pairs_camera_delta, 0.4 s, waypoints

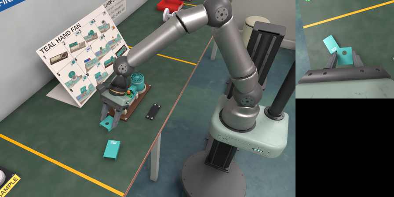R -150 88 917, -29 90 32, -80 -41 43, 46. Base. Camera 775, 0 -72 -69

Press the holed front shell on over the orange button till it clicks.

position x=+52 y=-120 z=+98 rotation rx=+0.4 ry=-6.2 rz=-6.2 grip=-4 | base forward=+0 left=+0 turn_left=+0.0
